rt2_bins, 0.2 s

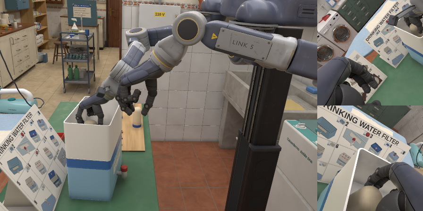R 543 42 284, 0 0 -100, 93 -37 0, 43, tips 15 18 124, 24 75 125, 7 76 125, -9 40 59, -21 40 53. L 391 325 471, 0 -1 -100, -94 35 0, 20, tips 15 -30 124, 24 -65 126, 6 -65 126, -10 -40 66, -21 -39 59. Base. Camera 418 972 740, -11 -92 -37, -99 10 6

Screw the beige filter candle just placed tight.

0 128 128 128 129 128 46 180 128 128 128 128 128 128 128 128 128 128 129 127 128 129 127 128 128 128 128 128 128 202 128 128 128 128 128 128 128 128 128 128 128 128 128 128 128 128 128 128
